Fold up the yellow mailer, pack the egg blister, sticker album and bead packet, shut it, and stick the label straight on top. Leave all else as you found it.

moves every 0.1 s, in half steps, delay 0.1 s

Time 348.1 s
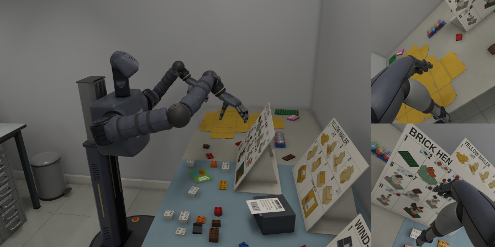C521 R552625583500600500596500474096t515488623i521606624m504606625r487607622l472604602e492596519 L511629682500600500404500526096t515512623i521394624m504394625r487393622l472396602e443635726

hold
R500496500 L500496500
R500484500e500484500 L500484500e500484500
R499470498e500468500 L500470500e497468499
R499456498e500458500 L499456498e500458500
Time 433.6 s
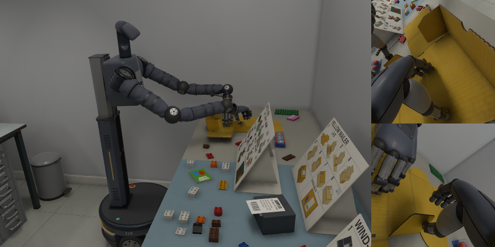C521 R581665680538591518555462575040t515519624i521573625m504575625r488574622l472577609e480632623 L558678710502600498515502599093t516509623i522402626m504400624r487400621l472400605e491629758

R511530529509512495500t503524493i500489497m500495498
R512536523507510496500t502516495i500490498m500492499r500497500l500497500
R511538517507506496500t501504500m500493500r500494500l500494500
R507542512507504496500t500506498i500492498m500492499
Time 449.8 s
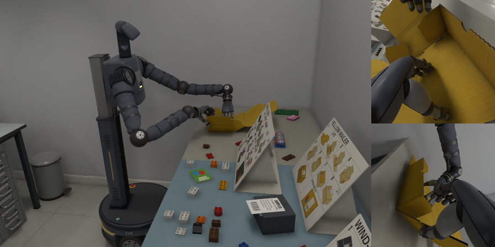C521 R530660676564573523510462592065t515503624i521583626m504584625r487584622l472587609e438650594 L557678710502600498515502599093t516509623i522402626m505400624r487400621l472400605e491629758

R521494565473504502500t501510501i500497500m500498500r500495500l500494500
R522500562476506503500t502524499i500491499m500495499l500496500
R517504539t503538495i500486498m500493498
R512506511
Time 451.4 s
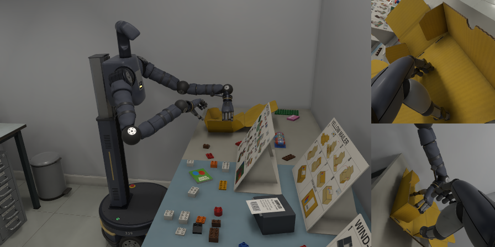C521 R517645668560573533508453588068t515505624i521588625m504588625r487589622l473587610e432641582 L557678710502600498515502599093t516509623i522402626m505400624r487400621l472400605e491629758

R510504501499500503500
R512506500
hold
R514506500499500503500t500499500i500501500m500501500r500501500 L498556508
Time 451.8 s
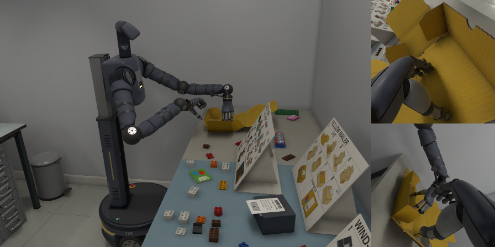C521 R517645668559574532509454588068t515505624i521588625m504588625r487589622l473587610e432640581 L557678710502600498515502599093t516509623i522402626m505400624r487400621l472400605e491629758

R529496501493500511500 L498530508t499497501i499498500r500499500
R548486501488502522500i500502500m500502500r500502500l499505498 L498496508504498502500t499496501i499499500m500501501r500501500
R558476499484502527500t500499500 L501462506502496499500l500501500
R554470500482502528500t500498500i500502500m500502500r500502500 L502430503500496496500t500496500i500504500m500505501r500504500l500503501
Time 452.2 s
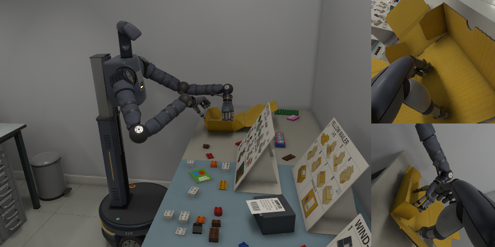C521 R524644668551581527514461591070t515504624i521589625m504589625r487590622l473588610e439639583 L558677711500600499515500599091t515506624i521400626m504400625r487400621l472400605e491631759

R545468500483502525500 L497416502500496496500t500490502i500504501
R539474499483504522500 L497416499500494496500t501475502i500512502m500507501r500505500l499502501
R528486499490502514500 L502420499500494496500t500498499i500503499m500504500
L506422501499494494500i500499499m500505500r500505500l499501501
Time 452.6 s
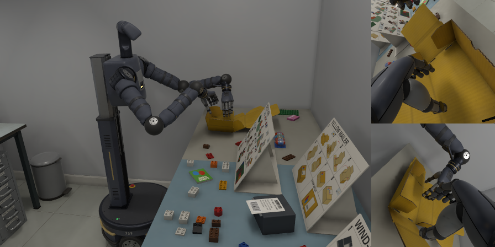C521 R533638667536592515522476595073t515503624i521591625m504591625r487591622l473589609e458632589 L558660711504600499511500599068t515490627i521409627m504405626r487405621l473407608e491629763

L504426507499494494500t500508498i500497498
L504432518497490495500t500499500i500502500m500505500r500505500l500503501
L514448545490482495500t500496500i500504500
R505502504498500501500i500501500m500501500l500505498 L521468572482476494500t500495500i500505500m500505500r500505500l500504501
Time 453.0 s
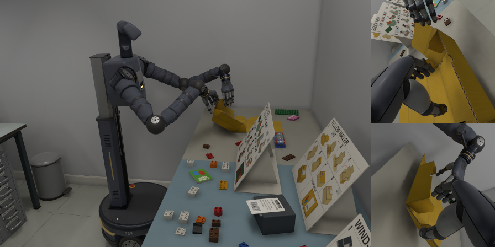C521 R533637667536592515522476595073t515503624i521591625m504591625r487591622l473589609e460631589 L559644714509600497504502600072t515496625i521408626m504410625r487410621l472409608e493625766

R523504526495500510500 L523480587481472495500m500504500
R542506549489500521500t500498500i500501500m500502500r500502500l499505498 L523482590481472495500t500496500i500504500m500505500r500505500l500504500
R558506563486500527500i500501500m500501500 L523484587482472494500i500505500
R565508570485498528500t500497500i500502500m500502500r500503500l499506498 L520488574483476496500
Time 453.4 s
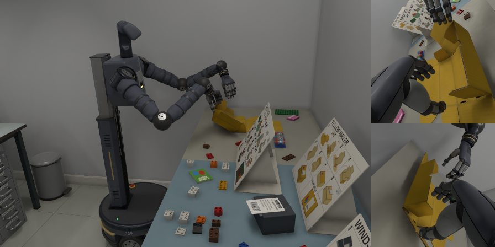C521 R539639674526596510524483596075t515502624i521592625m504592625r487592622l473590609e468629596 L564639732515598486484517597062t515491624i521413626m504416625r488415621l472414609e488628777

R564518573485498528500i500502500m500502500 L513492544491486496500t500489500i500505500m500503500
R559530572485498526500t500497500i500504500m500504500r500503500l499506498 Lt500499500i500501500m500500499
R543554563491496520500t500497500r500503500l500504498 Lm500499500
R528576553497494511500t501497500i500504500m500504500r500504500 L499500498500500500500m500499500
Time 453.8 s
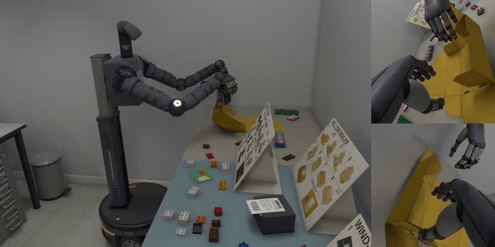C521 R552644689505600500524499597082t514499624i521595626m504595625r487595622l472596607e485620618 L567637740518597481476523594053t515486625i521418626m504418625r488416621l472414609e486629782

R518590541501494506500t501497500l500503499
R513590532501496502500
R507590519500498500500
R503586508
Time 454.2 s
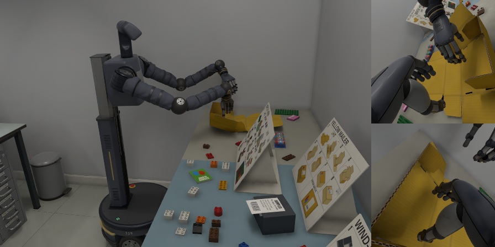C521 R555662697500600500520500598088t515495624i521598625m504598625r487599622l472598606e487622631 L567637739518597481476523594057t515489624i521417625m504417625r488416621l472414609e486629782

R500578500
R499568498
R500554500500500500500
R500538500
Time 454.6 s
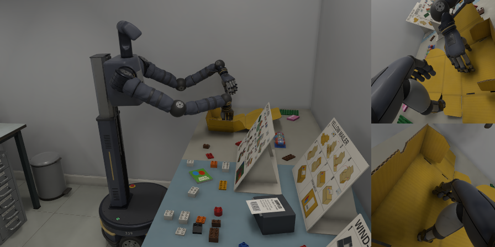C521 R555678698500600500519500598088t515495624i521598625m504598625r487599622l472599605e485627636 L567637739518597481476523594057t515489624i521417625m504417625r488416621l472414609e486629782

R498530497
Rm500502501
Rt500502501
Rm500503502
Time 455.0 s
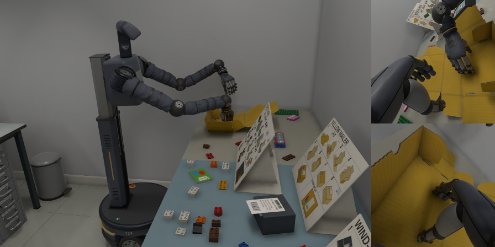C521 R556678698501600501519499598089t515494624i521598626m504596624r487599622l472599605e485627637 L566637739519596481476523594057t515489624i521417625m504417625r488416621l472414609e485629782

Rt500503501m500504502
hold
Rm500505502 L507504500
Rt500503500
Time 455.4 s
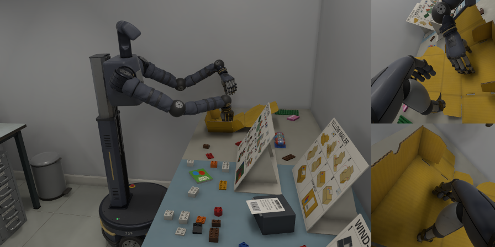C521 R556678698502600501519499598088t515494624i521598626m504596625r487599622l472599605e485627637 L566637739519596481476523594057t515489624i521417625m504417625r488416621l472414609e485629782

Rm499505502
Rm499506502 L506504501
hold
Rt499503501
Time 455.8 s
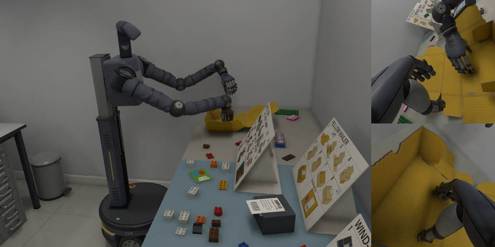C521 R556678698502600502519498598088t515495624i521598626m504597625r487599622l472599605e485627637 L566637739519596481476523594057t515489624i521417625m504417625r488416621l472414609e486629782

R497530488m499506501 L505504492
R495530470 L501504478
R493532455m499506501 L498506466
R493532443498500504500 L499504461
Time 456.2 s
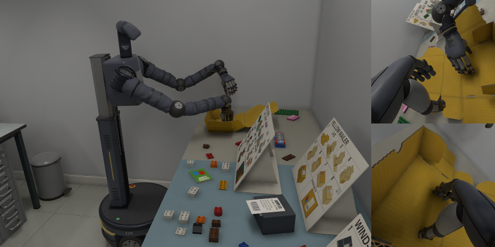C521 R555678696501600501519499598084t515502626i521598626m504603626r487599622l472599605e484628635 L566637737519596481476523594057t515489624i521417625m504417625r488416621l472414609e486629781

R492534437t500499500i500497501m500499500 L500502458
R491534435t501509500i499492501m501493500 L499502456500498500500
R492534437t501518500i499487502m501490500 L500506458497496499500t500499500i500501500m500501500r500501500l500501500
R491534440502498503500t501510500m500491500e483512457 L503512456494496499500
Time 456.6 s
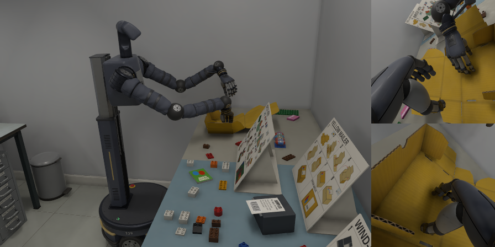C521 R554678687501600499519501598066t515516626i521593627m504602626r487599622l472599605e483629628 L565637729519596481475523594057t515489624i521417625m504417625r488416621l472414609e486631778

R490534443t500493501i500498500m500492500 L515520463488492496500t500496500i500502500r500503500l500503500
R490534443t499479502i500504499m500495500 L525528480480488491500t501482498i500509499m500505499
R489532441t499472502i500505499m500497500 L536536494475484487500t500498500i500501500m500501500r500504500l500504500
R489532441497498502500t499469502i500506499m500499500 L546544502473484486500t501486498i500508499m500506499
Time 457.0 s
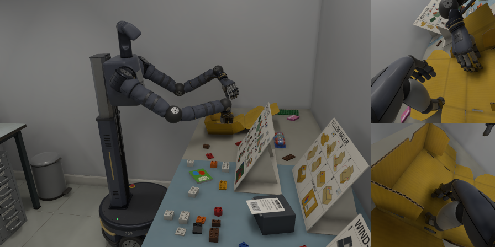C521 R552678678501600501518499598044t516534623i520589627m504596625r487599622l472599605e480630621 L568641722525593472470535589043t515479624i521423625m504420625r488419621l472417609e483636774

R492536453t499468502m500501500 L559552504474490488500t499506501i500499501m500501501
R497544476499500503500t499470502i500504500m500502500 L573558504477496489500
R499552491t499471501 L577558506479500489500
R498560497498502504500t498470500i501498500m500496500r500494499l500496502 L572554507482502490500t500504500i500499500
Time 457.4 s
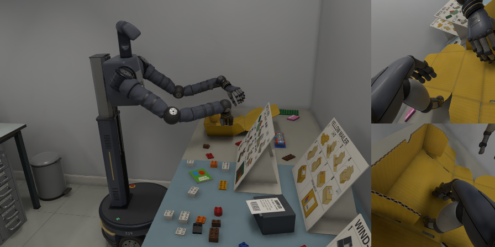C521 R552678673502600501517499598056t517525625i520596626m504596625r487599622l472599605e479630617 L580651723535583457469554578045t515482625i521423626m504422626r488421621l472420609e482639769

R497566495t497462497i501502499m500502500r500500499l500501500 L556544503488502491500
Rt497460495 L532526499
Rt497459493i500504499m500506500l500502499
Rt498459492m500505500
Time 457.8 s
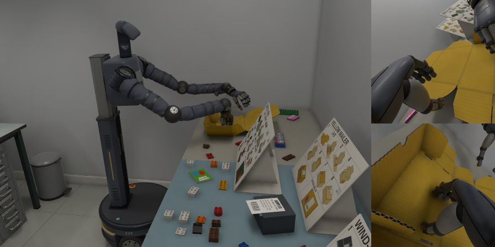C521 R552678677502600499518501598069t516513625i521597625m504595625r487598621l472598606e480630620 L589657724539577450473562574048t515485624i521422626m504422626r488421621l472420609e490630764

Rt498459489m500505500
Rt500487495
Rt500493497
R496554486t501505502i499493502m499496504 L510508496
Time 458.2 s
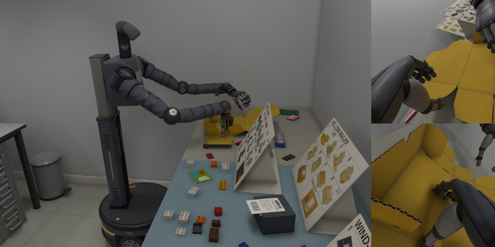C521 R552679675503600504518496598096t514476618i522604624m505604622r487598621l472598606e479631618 L589657723539578450473561574048t515485624i521422626m504422626r488421621l472420609e490631764

Rt501507503i499492502 L511508495
Rt501510504i499491502m499494505
Rt501513504i499491502m499493505 L508508497
Rt501515505i499491502m499492505
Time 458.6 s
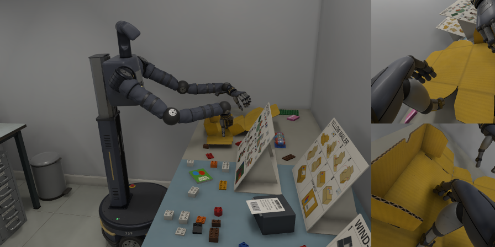C521 R552679675504600505518495598096t514478618i521601624m505604623r487598621l472598606e478632618 L589657723539578450473561574048t515485624i521422626m504422626r488421621l472420609e490630763

Rt501515504i500491502m499490505
R496550490t501512504m499489505 L510508505
R497536492t500509503i500492502m499487505 L513508520499496503500
R497520492t500505502m499486504 L512508535499492503500
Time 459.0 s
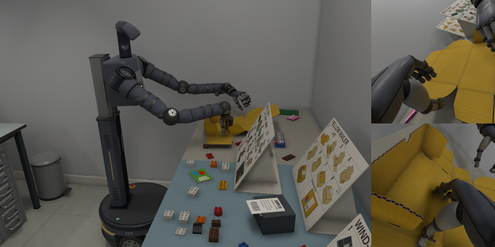C521 R552679674504600505518494598096t514485619i521597626m505604625r487598621l472598606e478632618 L589657724539578450473561574048t515485624i521422626m504422626r488421621l472420609e490630764

R498506497488500507500m499485503 L512508542499492503500
R499494503t500499500i500499500m499485502 L508504540499492503500
R502494518t500502503i501504499 L505498523
R501498532t501504504i501506499m500491500
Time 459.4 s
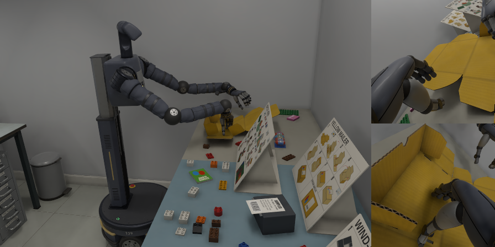C521 R552677675501600502518498598090t514488620i520592627m503593628r487598621l472598606e479631618 L591658732540578452467561572048t515485624i521422626m504422626r488421621l472420609e489631767

R500508535t501505503m500498499
R501516528t501504500i500503499
R501528516498498501500m500506499
R500540507m500510501
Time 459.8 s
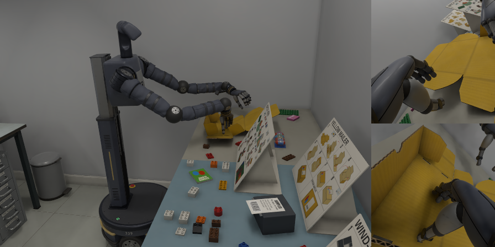C521 R553678682501600501518499598080t515495625i521598626m503581625r487598621l472598606e480630622 L591658732540578452467561572048t515485624i521422626m504422626r488421621l472420609e489630767

R498550501m500515501
R497558499m500520501
R496560498t499504501m500523501
Rm501523500
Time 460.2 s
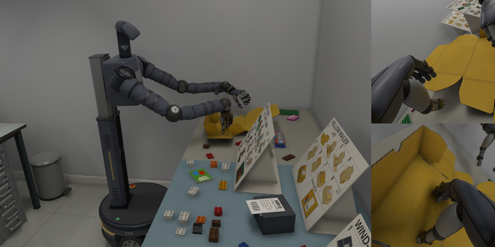C521 R553678683502600501517498598086t515491623i521597625m504587624r487598621l472598606e481630625 L590657732541578452467561572048t515485624i521422626m504422626r488421621l472420609e489630767

Rt499507502m501520500
R497560495t499508502m500517500
Rt499509502i500503500m500505500
Rt499510502i500504500m499493501
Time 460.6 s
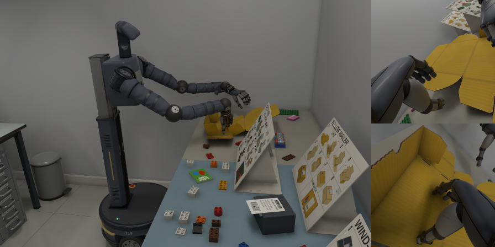C521 R553678683502600502517498598096t515490623i521596625m504610624r487598621l472598606e481630625 L590657732541578452467561572048t515485624i521422626m504422626r488421621l472420609e489630767

Rt499511502m500489501 L509510504
Rt499512502i501505499 L510510505
Rt499513503m500494501 L510510505
Rt499514503i501506499m500494501
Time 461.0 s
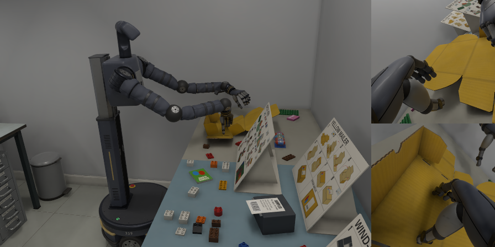C521 R553678683502600502517498598094t515491623i521596626m504603624r487598621l472598606e481630625 L590657733541578452467561572048t515485624i521422626m504422626r488421621l472420609e489630768

Rt499515503m500493501
Rt499516502 L510510501
R497552495t499514502i501509498m500494501r501502500l500503499 L507506500501502502500t500501500i500499500m500499500r500499500l500498500
R497522495 L498490497508508505500
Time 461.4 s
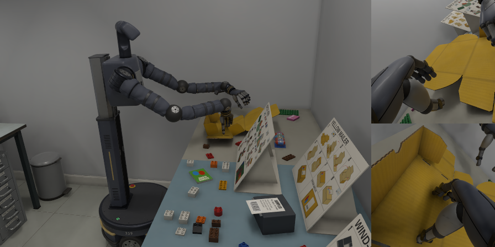C521 R553678683502600502517498598093t515492624i521597626m504602624r487598621l472598606e481630625 L590657733540578452467561572048t515485624i521422626m504422626r488421621l472420609e489630768

R498486497497502502500t499509502i500503499m500496501r500499500l499500500 L485472491516514507500t500503500i500497500m500497500r500496500l500496500
R501446497497504499500t501518502i499489502m500493501l500499501 L471458487522518510500r500497500
R502408499499504494500t501526500i499480503m500492501r500495500l500496502 L460448485525520510500t500504500i500496500m500496500r500496500l500497500
R501394497499504491500t502534497i499477502m500490500e512464474 L456442485524520509500i500497500r500497500l500498500
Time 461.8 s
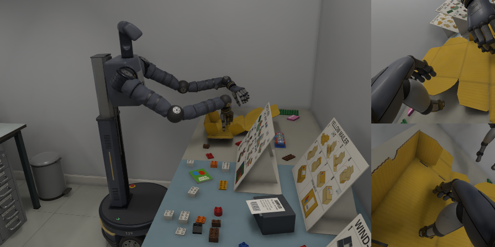C521 R553671682502600499519500598076t515506626i521597626m504597625r487598621l472599605e481630622 L586651732531586459472549583053t515487624i521419626m504419626r488418621l472416609e489630770

R502400499500504493500t500490498i500501499m500496500r500495500l500497501e513462475 L460448485522520510500t500504500i500496500m500496500r500496500l500497500
R504406495501506494500t500480499i501506498r500496500l500497501 L465456486521518511500
R502414485503508493500t499479500i501510499m500501500 L474464488517516508500l501499500
R494430449507514489500i500502499m500499500 L484480493510510505500l501499500
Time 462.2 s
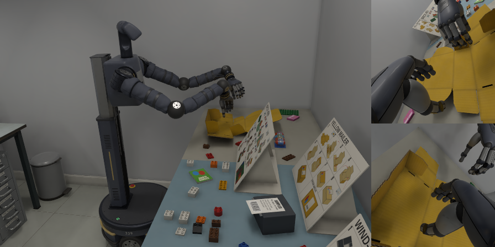C521 R554650682507600500523499597069t515507625i521591626m504591625r488592621l473591608e484622617 L577641729521593471482533593061t515491624i521415626m504415626r488414621l472412609e491626772

R483452416515520486500t500502500i500496500m500496500r500495500l499499500 L493492497
R480468395518522484500i500496500m500496500
R478476392518524484500i500495500m500496500l499500500 L495500491503502501500t500503500i500497500m500497500r500498500
R469482404520524483500t500504500i500498500m500499500 L478502472509508504500
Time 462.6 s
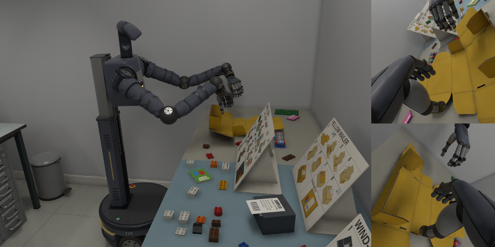C521 R551639664519598508536486592067t515507625i521588626m504588625r488588621l473586610e475624601 L575639728518595473484530594062t515491624i521415626m504415626r487414621l473411609e492623772

R455486424523522481500t500513499i500494500m500497500l500503499 L457502446519516507500t500505500i500495500m500495500r500495500l500498500
R440490448524520478500t500502500i500498500m500499500 L443502432526520508500
R431494465524520478500t500495500i500502500m500502500r500501500l500504499 L440502426529522508500t501505500i500495500m500495500r500495500l500496499e509494476
R432498474522518479500 L442510425525522510500t501504500r500496500l500495498
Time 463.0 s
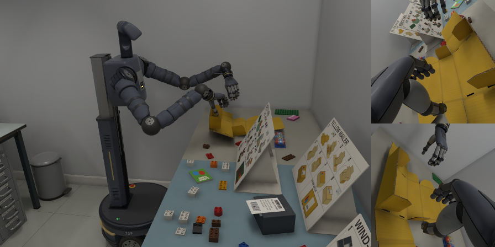C521 R541636649536591519547464581057t515513625i521584626m504585625r488587621l473587610e455630585 L566639717511598486495515599072t514496625i521410626m504410626r487409621l473409609e493624769

R443498481517514482500 L452522431521520511500t500506500i500495500m500495500r500495500l500494498
R469500491510508489500 L468544437515514509500i500496500r500496500l500495498e505498471
R490502499 L483564447507510507500t500505500i500495500m500495500r500495500l499495498e502502477
L494578457501508506500t500504500i500496500m500496500r500496500
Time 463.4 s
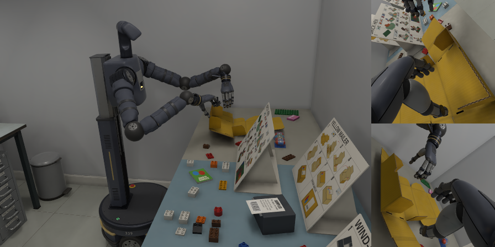C521 R531635646548584525549451572067t515506625i521588626m504588625r488588621l473590609e436634577 L556646703504600500507500600083t515502625i521404626m504404626r487404622l473403606e495623762

L496586460501506506500m500496500r500496500l500497499
L498592471t500502500r500498500
L498592482
L499588494498500501500
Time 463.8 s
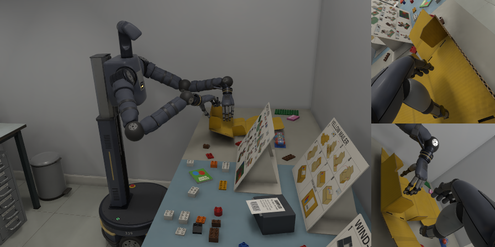C521 R532635646548584525549451572067t515506625i521588626m504588625r488588621l473590609e436634577 L556665696500600501511499599091t515506624i521400626m504400626r487399622l473401605e493626755

R498504501 L498580501
R488518503506506494500 L501562502
R476532503511514491500 L500548500
R466544502513518487500 L497546502
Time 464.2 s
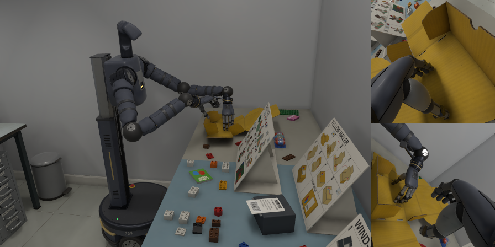C521 R530638647550582526550448569067t515506625i521588626m504588625r488588621l473590609e433635577 L556678695500600498511502599092t515507624i521400626m505400625r487399622l473401605e491629752

R467550504517518485500 L498558504t500498500m499499501
R473554505517518485500 L500558507i500499499
R474554504515518486500 Lt500494501m499496502
R479550504514518489500 Lt500493502m499495502
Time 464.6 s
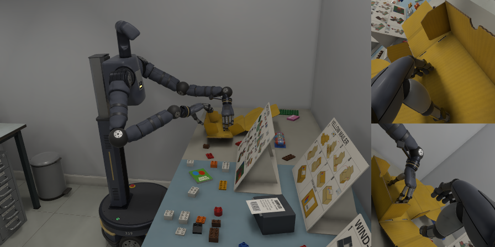C521 R521646648563573527551435556067t515506625i521588626m504588625r488588621l473590609e416643581 L556679694502600498511502599095t515511623i521401626m505403624r487399622l473401605e491629751

R483540503511514491500 L499558510505500504500t500491502
R496526500506508494500 Lm498494503
Lt500490502m498493503
L499558510t500489502
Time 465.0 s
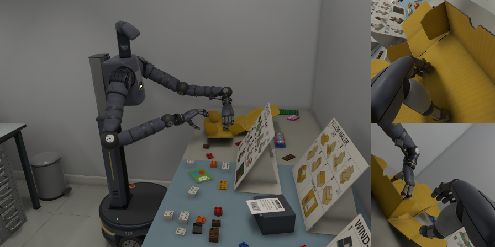C521 R517652648570566526551427546067t515506625i521588626m504588625r488588621l473590609e403650588 L556679694502600498511502599095t515511623i521400625m505403624r487399622l473401605e491629751

Lt499488503m498492503
Lt499488503
Lt499487503m497492503
R511504498 Lm497492503
Lt499487503m497491503
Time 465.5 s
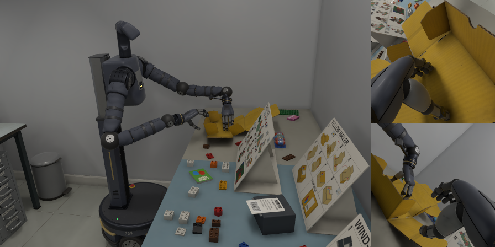C521 R517652648570566526551428547067t515506625i521588626m504588625r488588621l473590609e403650589 L556678694502600498511502599094t515509624i521400625m505402624r487399622l473401605e491630751

Lt499487503
Lt499487502
Lt499487502m496491502
Lt499487502
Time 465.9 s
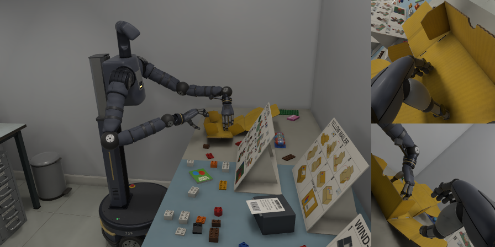C521 R517652648570566526551428547067t515506625i521588626m504588625r488588621l473590609e403650588 L556678695502600497511503599093t515508624i521400625m505401626r487399622l473401605e491630751

Re496508512
Re490522530 Lt499486502m496491501
Re488532545
Re487536555
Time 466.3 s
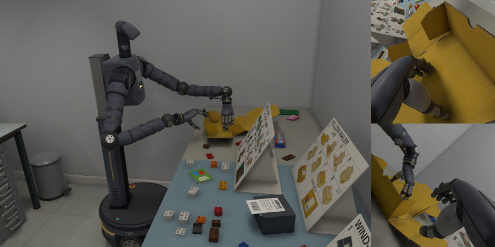C521 R517652648570566526551428547067t515506625i521588626m504588625r488588621l473590609e402652591 L556678695502600497511503599093t515508624i521400625m504400626r487399622l473401605e491630752

Re488538564
R511506495e491540574 Lt499486502
Re496538580
Re498530572
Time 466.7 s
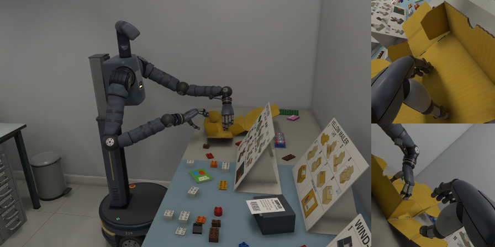C521 R517652648570566526551428547067t515506625i521588626m504588625r488588621l473590609e400660605 L556678695502600497511502599093t515507624i521400625m504400626r487399622l473401605e491630752

Lm496491500
Lt499485502
hold
hold
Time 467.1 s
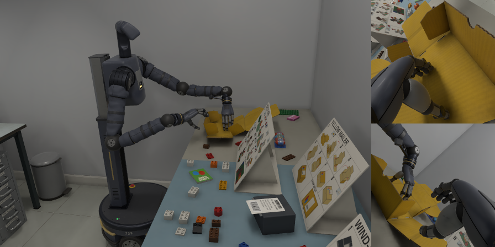C521 R517652648570566526551428547067t515506625i521588626m504588625r488588621l473590609e400663614 L556678695502600498511502599093t515507624i521400625m504400625r487399622l473401605e491629751

hold
R520534497502502499500
R526562496505502497500e491496494
R527578495507502496500e494496490 Lm496492501
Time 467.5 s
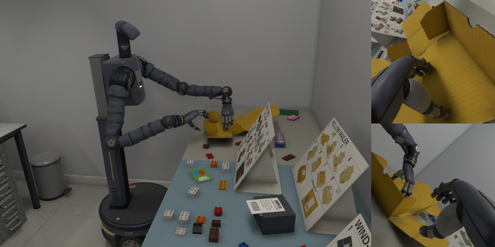C521 R518656648571565526550427546067t515506625i521588626m504588625r488588621l473590609e399663614 L556678695502600498511502599093t515507624i521400625m504399625r487399622l473401605e491629751

R531576490506502494500e502500499 Lt499485502
R541556491504500495500e522506505
R551530492501496497500e540508504 Lt499484502
R552512493497492499500
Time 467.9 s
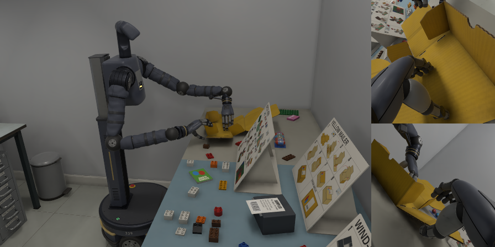C521 R524668647574561529547423543067t515506625i521588626m504588625r488588621l473590609e400663613 L556678695502600498511502599093t515507624i521400625m504400625r487399622l473401605e491629751

R547502497497490499500
R533488501493484497500 Lm496492502
R518476506490478495500
R508474509489472493500 Lt499484503
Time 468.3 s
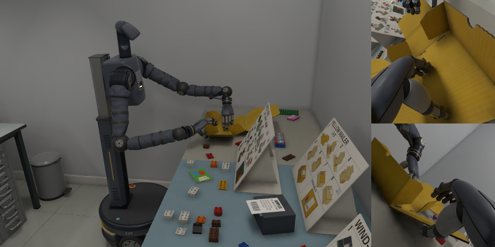C521 R530665647573560533540424551067t515506625i521588626m504588625r488588621l473590609e410664611 L556678695502600498511502599093t515507624i521400625m504399625r487399622l473401605e491630751

R506480513487470494500t500499500
R508488516482472494500t500505500i500498500m500498500
R509494518479476497500t500512500i500494500m500496500r500499500l500499500
R507500519473480498500t501523498i500488500m500494500r500495500l500495500
